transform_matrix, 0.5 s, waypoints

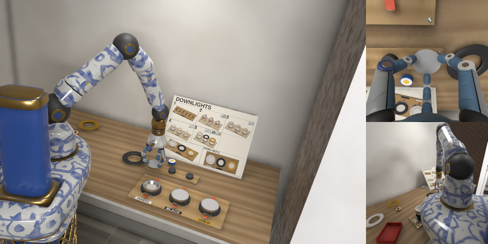R 288 -358 33, 0 0 -100, 71 70 0, 50, tips 0 -33 147, 29 17 147, -29 17 147. Base. Camera -986 -443 899, 89 -1 -45, 5 -99 13
matrix: -0.700 0.714 0.001 0.288 0.714 0.700 -0.002 -0.358 -0.002 -0.001 -1.000 0.033; gripper: 0.050; thumb: 0.000 -0.033 0.147; index: 0.029 0.017 0.147; middle: -0.029 0.017 0.147
base: 0.000 0.000 0.000

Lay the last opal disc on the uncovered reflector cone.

matrix: -0.700 0.714 -0.003 0.287 0.714 0.700 0.001 -0.358 0.003 -0.001 -1.000 0.042; gripper: 0.035; thumb: 0.000 -0.025 0.145; index: 0.018 0.011 0.143; middle: -0.017 0.009 0.143
base: 0.001 0.000 0.000
